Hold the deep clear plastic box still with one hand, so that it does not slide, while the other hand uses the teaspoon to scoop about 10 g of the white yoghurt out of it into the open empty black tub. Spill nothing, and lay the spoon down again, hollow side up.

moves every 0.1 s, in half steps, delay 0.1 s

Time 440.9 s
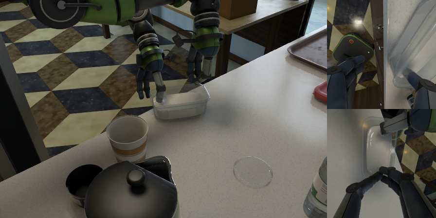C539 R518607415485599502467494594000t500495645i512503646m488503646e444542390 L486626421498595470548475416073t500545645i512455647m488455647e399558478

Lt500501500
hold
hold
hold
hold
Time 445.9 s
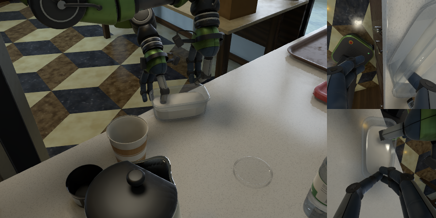C539 R518607415485599502467494594000t500495645i512503646m488503646e444542390 L488629421498595470548475416074t500546645i512455647m488455647e401558477

hold
hold
hold
Lt500500499
hold
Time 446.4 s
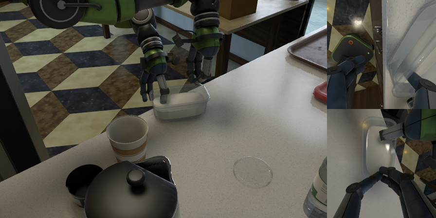C539 R518607415485599502467494594000t500495645i512503646m488503646e444542390 L488629421498595470548475416074t500546646i512455647m488455647e401558477

hold
hold
hold
hold
hold
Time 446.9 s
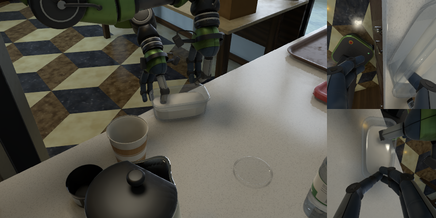C539 R518607415485599502467494594000t500495645i512503646m488503646e444542390 L488629421498595470548475416075t500547645i512455647m488455647e401558477

hold
hold
Lt500501501
R502498496504500500500 L498494499
R511500492514500503500 L496480498
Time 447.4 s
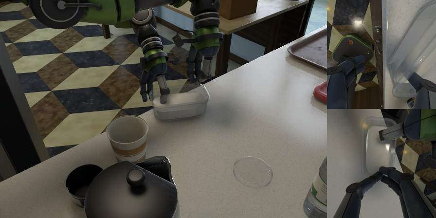C539 R518607415485599502467494594000t500495645i512503646m488503646e444542390 L488629421498595470548475416075t500547645i512455647m488455647e401558477

R520500487522500504500 L496464498
R526500484528500507500 L496454498t500499500
R527500482528500507500 L498444499
R528500483530500506500 L498434499
R528500485530500506500 L497430496500502500500
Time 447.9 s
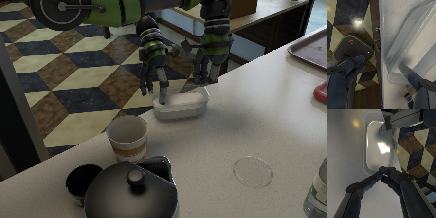C539 R522607413482597517467478592000t500495645i512503646m488503646e447541386 L488622421498595470548475416075t500547646i512455647m488455647e399558478

R526500484530500506500 L496434494503508499500
R526502484529500505500 L493448488506514496500
R528500485529500505500 L489466481511524492500
R524500487527502504500 L485482475512532488500
R513500491 L485492472514536485500
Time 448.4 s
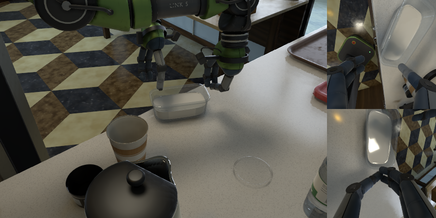C539 R529608411477589538469456584000t500495645i512503646m488503646e453538381 L487609419498596473541477412075t500547646i512455647m488455647e400558478

L485496472514538485500
L485496472516540486500
L484498474516540486500
L482498473516540486500
L483498472516538486500
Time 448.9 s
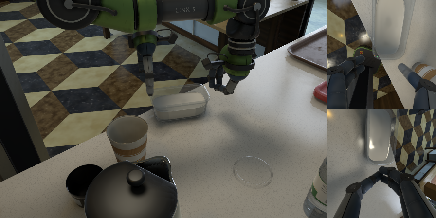C539 R531608410476586545470449581000t500495645i512503646m488503646e455537379 L484608413503599485511485402075t500547646i512455647m488455647e404558478

L485498471516538486500
L485498472514540485500
L484498474513540486500
L486500478512540488500
L487500480512540488500
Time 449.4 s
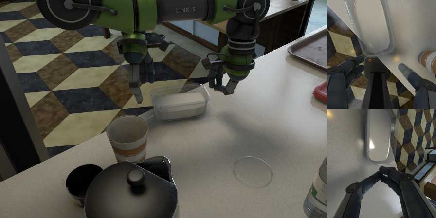C539 R531608410476586545470449581000t500495645i512503646m488503646e455537379 L481608408512599495480497402075t500547646i512455647m488455647e407559477

L489502486510540489500
L492500489507542490500
L495502493506542492500
L497502496504544493500
L497504501504544493500
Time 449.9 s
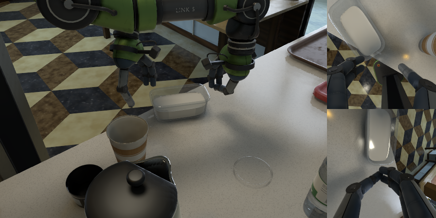C539 R531608410476586545470449581000t500495645i512503646m488503646e455537379 L480608404519598497450507414075t500547646i512455647m488455647e410559475

L498504504503544495500
L498504504503544495500
L501504503502544496500
L501504503502544496500
L500504504503544495500
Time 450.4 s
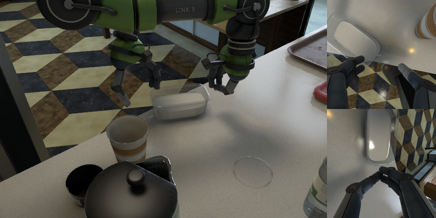C539 R531608410476586545470449581000t500495645i512503646m488503646e455537379 L480609405522597492424512436075t500547646i512455647m488455647e413559473

L500504504503544495500
L502504505503544495500
L500506504504542497500
L500512504504536502500
L499522502504528506500
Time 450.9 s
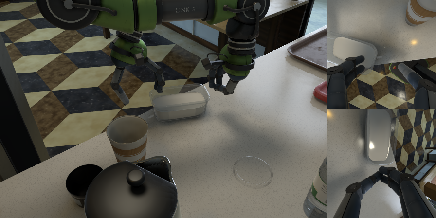C539 R531608410476586545470449581000t500495645i512503646m488503646e455537379 L481610406522597486407516465075t500547646i512455647m488455647e415559471

L498538499504516515500
L496546498506508521500
L495546497506502523500
L495536497506500521500
L496522498505500513500
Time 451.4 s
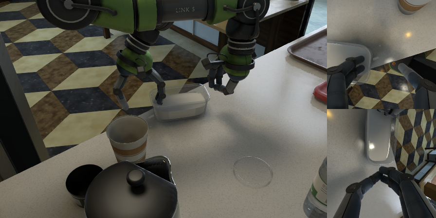C539 R531608410476586545470450581000t500495645i512503646m488503646e455537379 L480619406509599487403506478075t500547646i512455647m488455647e422558467

hold
hold
hold
hold
hold
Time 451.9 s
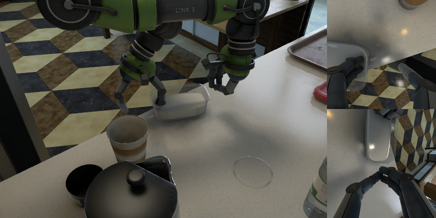C539 R531608410476586545470449581000t500495645i512503646m488503646e455537379 L480622406503599489402500479075t500547646i512455647m488455647e425558465

R498498499
hold
hold
hold
hold
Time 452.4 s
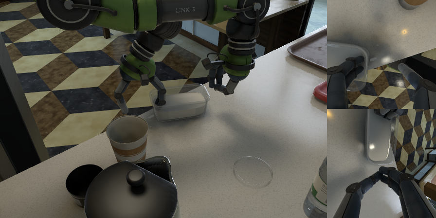C539 R531608410476586545470449581000t500495645i512503646m488503646e455537379 L480622406503599489402500479075t500547646i512455647m488455647e425558465

hold
hold
hold
hold
hold
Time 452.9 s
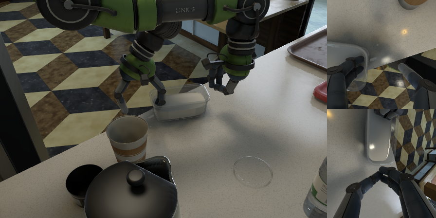C539 R531608410476586545470449581000t500495645i512503646m488503646e455537379 L480622406503599489402500479075t500547646i512455647m488455647e425558465

hold
hold
hold
hold
hold
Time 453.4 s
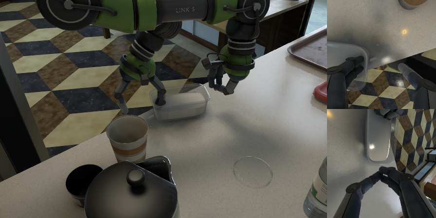C539 R531608410476586545470449581000t500495645i512503646m488503646e455537379 L480622406503599489402500479075t500547646i512455647m488455647e425558465

hold
hold
hold
hold
hold
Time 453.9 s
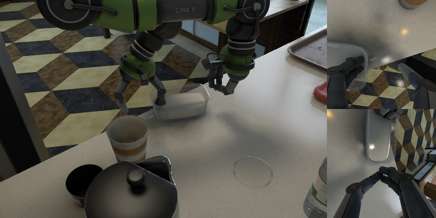C539 R531608410476586545470449581000t500495645i512503646m488503646e455537379 L480622406503599489402500479075t500547646i512455647m488455647e425558465

hold
hold
hold
hold
hold
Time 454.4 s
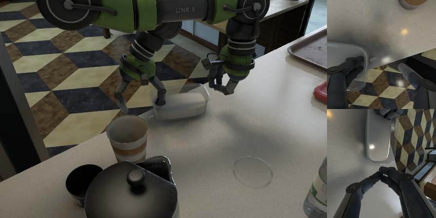C539 R531608410476586545470449581000t500495645i512503646m488503646e455537379 L480622406503599489402500479075t500547646i512455647m488455647e425558465

hold
hold
hold
hold
hold
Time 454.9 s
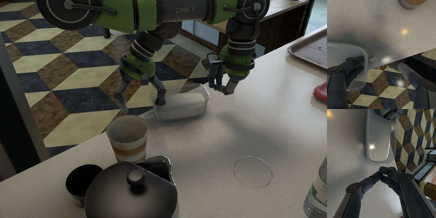C539 R531608410476586545470449581000t500495645i512503646m488503646e455537379 L480622406503599489402500479075t500547646i512455647m488455647e425558465

hold
hold
hold
hold
hold
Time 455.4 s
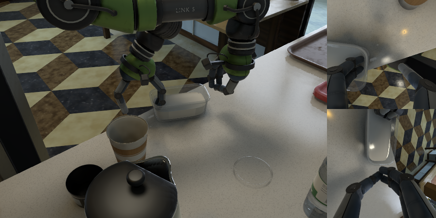C539 R531608410476586545470449581000t500495645i512503646m488503646e455537379 L480622406503599489402500479075t500547646i512455647m488455647e425558465

hold
hold
hold
hold
hold
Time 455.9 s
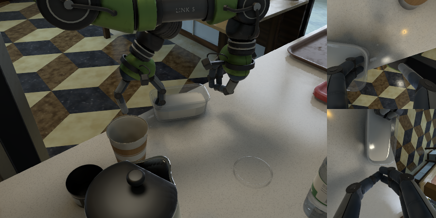C539 R531608410476586545470449581000t500495645i512503646m488503646e455537379 L480622406503599489402500479075t500547646i512455647m488455647e425558465

L498504499
L500508500
L500510500
L500510500
L497508501
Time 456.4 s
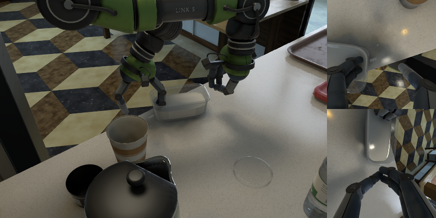C539 R531608410476586545470449581000t500495645i512503646m488503646e455537379 L480623406503599489402500479075t500547646i512455647m488455647e425557465

L497506501
L497506501
L498506499
L498506499
L498506499
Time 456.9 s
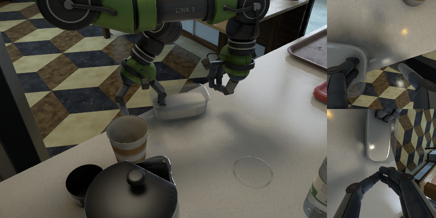C539 R531608410476586545470449581000t500495645i512503646m488503646e455537379 L480625406503599489402500478075t500547646i512455647m488455647e425557465

L497506501
L498498499
L497498501
hold
hold
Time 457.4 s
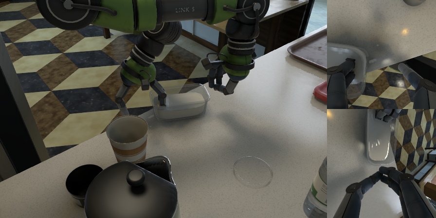C539 R531608410476586545470449581000t500495645i512503646m488503646e455537379 L480625406503599489402501479075t500547646i512455647m488454646e425557465

hold
hold
L498500499
Lm500500501
hold
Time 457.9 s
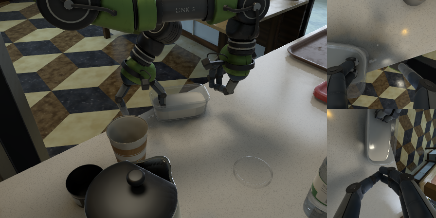C539 R531608410476586545470449581000t500495645i512503646m488503646e455537379 L480625406503599489402500479075t500547646i512455647m488454646e425557465

hold
hold
hold
hold
hold
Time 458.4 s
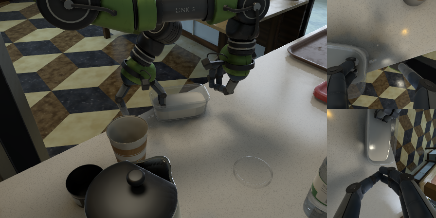C539 R531608410476586545470449581000t500495645i512503646m488503646e455537379 L480625406503599489402501479075t500547646i512455647m488455647e425557465

Lm500499500
hold
Lm500499499
hold
hold
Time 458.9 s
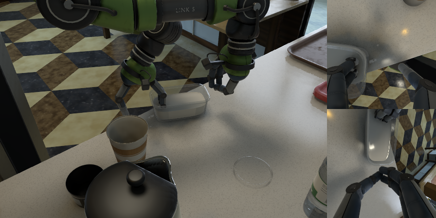C539 R531608410476586545470449581000t500495645i512503646m488503646e455537379 L480625406503599489402501479075t500547646i512455647m488455647e425557465

hold
hold
hold
hold
hold
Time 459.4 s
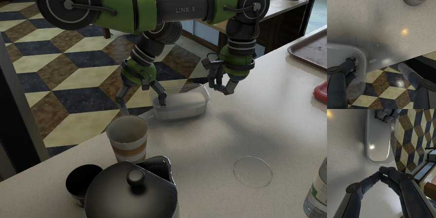C539 R531608410476586545470449581000t500495645i512503646m488503646e455537379 L480625406503599489402500479075t500547646i512455647m488454646e425557465

Lm500500501
hold
Lm500501501
L497502501
Lt500501500i500498500m500499500
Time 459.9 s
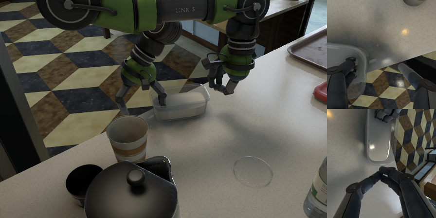C539 R531608410476586545470449581000t500495645i512503646m488503646e455537379 L480625406503599489402500479075t500547646i512455647m488454647e425557465

L496500500t500502500i500497500m500497500
L494500499t500501500i500499500m500498500
L494502499t500504500i500496500m500494500
L494502499t500501500i500499500m500496500
L492500498t500506500i500494500m500491500
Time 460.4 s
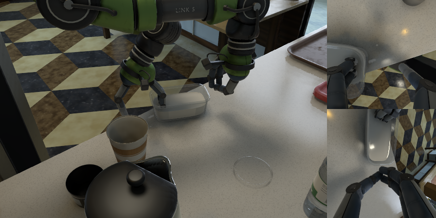C539 R531608410476586545470449581000t500495645i512503646m488503646e455537379 L480625405503599489402501479079t500548646i512453647m488453647e425557465

L492500498t500502500i500499500m500494500
L492500498t500507499i500494500m500489499
L494502499t500502499i500498500m500494499
L494502499t500506500i500493500m500490499
L494500499t500502500i500498500m500496500
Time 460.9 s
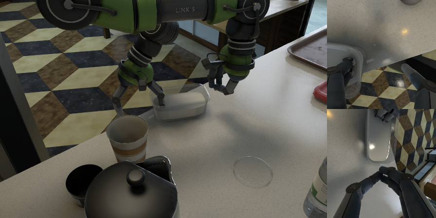C539 R531608410476586545470449581000t500495645i512503646m488503646e455537379 L478625405503599489402501479093t500555645i512447647m488442646e424558465

L492500498t500506500i500493500m500492500
L492500498t500502500i500498500m500497500
L492500498t500507500i500493500m500493500
L492500498t500505500m500496500
L494502499
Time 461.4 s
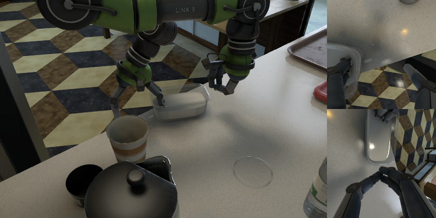C539 R531608410476586545470449581000t500495645i512503646m488503646e455537379 L477626405503599489402500478106t500560646i512441647m488434646e423558465

Lm500504501
Lm500506501
L498502499m500508501
Lm500508501
hold
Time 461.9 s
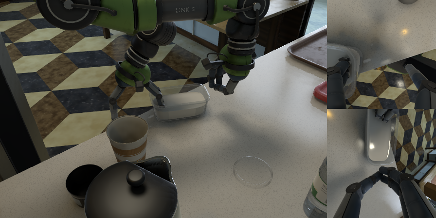C539 R531608410476586545470449581000t500495645i512503646m488503646e455537379 L477626405503599489402501478112t500564645i512437647m488433646e423558466

L497500501499500502500m500507501
Lm500507501
Lm500507501
L496502500
Lm500506502
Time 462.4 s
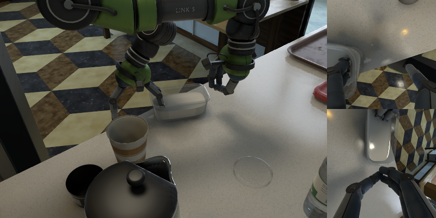C539 R531608410476586545470449581000t500495645i512503646m488503646e455537379 L477626405503599489402501478110t500564645i512437647m488436646e423558466

hold
hold
hold
L497502501
hold
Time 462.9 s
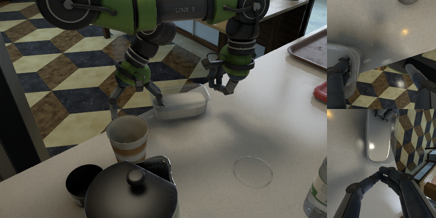C539 R530608410476586545470449581000t500495645i512503646m488503646e455537379 L477626405504599489402501478110t500564645i512437647m488437646e423558466

L497500501
hold
L496502500
hold
L496502500
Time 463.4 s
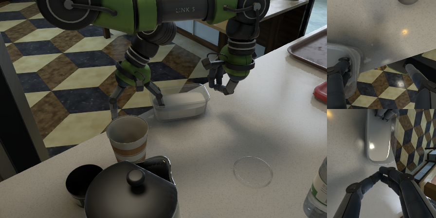C539 R531608410476586545470449581000t500495645i512503646m488503646e455537379 L477625405503599489402501478110t500564645i512437647m488438647e423558466

hold
hold
hold
hold
hold
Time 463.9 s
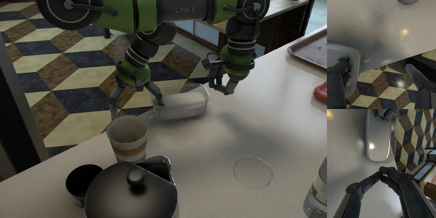C539 R531608410476586545470449581000t500495645i512503646m488503646e455537379 L477625405503599489402501478110t500564645i512437647m488437647e423558466

hold
hold
hold
hold
hold
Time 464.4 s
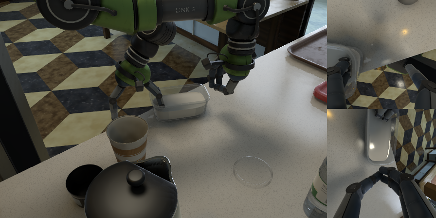C539 R531608410476586545470449581000t500495645i512503646m488503646e455537379 L477625405503599489402501478110t500564645i512437647m488437647e423558466

hold
hold
Lm500505502
hold
hold
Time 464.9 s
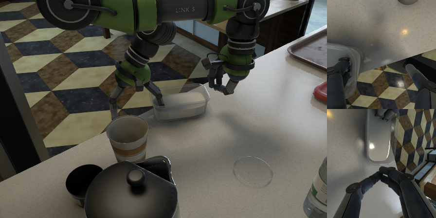C539 R531608410476586545470449581000t500495645i512503646m488503646e455537379 L477625405503599489402501478110t500564645i512437647m488437647e423558466

Lm500504501
L497500501
hold
L498502499
hold
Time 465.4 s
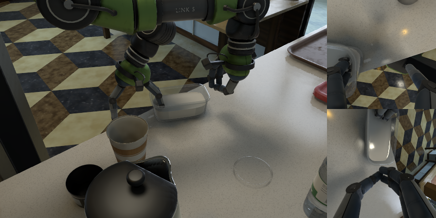C539 R531608410476586545470449581000t500495645i512503646m488503646e455537379 L477625405503599489402501479110t500564645i512437647m488438647e423558466

Lm500504500
hold
L497500501m500503500
hold
hold
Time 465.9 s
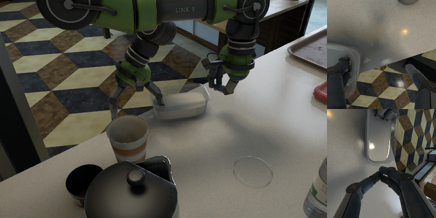C539 R531608410476586545470449581000t500495645i512503646m488503646e455537379 L477625405503599489402501478109t500564645i512437647m488438647e423558466

L496502498
hold
L498500499m500502501
L497500501m500502501
hold
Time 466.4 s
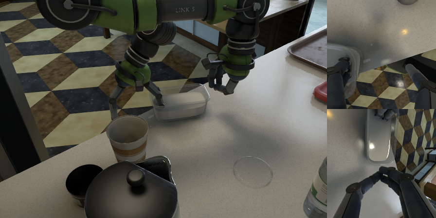C539 R531608410476586545470449581000t500495645i512503646m488503646e455537379 L477625405503599489402501478109t500564645i512437647m488438646e423558466

hold
L498502499m500501500
hold
hold
L498500499
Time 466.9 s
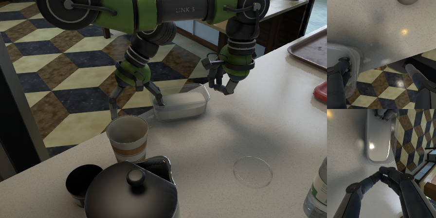C539 R531608410476586545470449581000t500495645i512503646m488503646e455537379 L477625405503599489402501478109t500564645i512437647m488438647e423558466

hold
hold
Lm500501501
hold
Lm500500501
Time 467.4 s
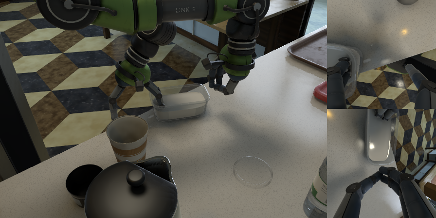C539 R531608410476586545470449581000t500495645i512503646m488503646e455537379 L477625405503599489402500478110t500564645i512437647m488438647e423558466

L497502501
hold
hold
Lm500501500
L498504499
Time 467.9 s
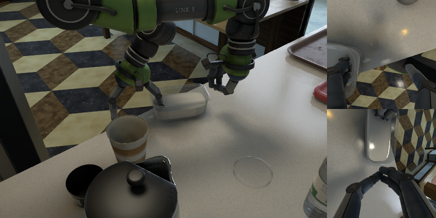C539 R530608410476586545470449581000t500495645i512503646m488503646e455537379 L477625405503599489402501478110t500564645i512437647m488437647e423558466

hold
Lm500501500
hold
hold
hold
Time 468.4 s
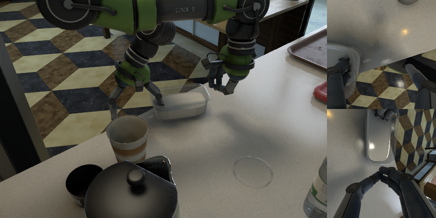C539 R530608410476586545470449581000t500495645i512503646m488503646e455537379 L477626405503599489402501478110t500564645i512437647m488437646e423558466

hold
L497504501
Lm500502500
hold
hold
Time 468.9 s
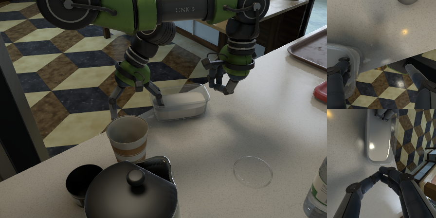C539 R531608410476586545470449581000t500495645i512503646m488503646e455537379 L477626405504599489402501478110t500564645i512437647m488436646e423558466

Lm500502501
hold
hold
hold
Lm500503501
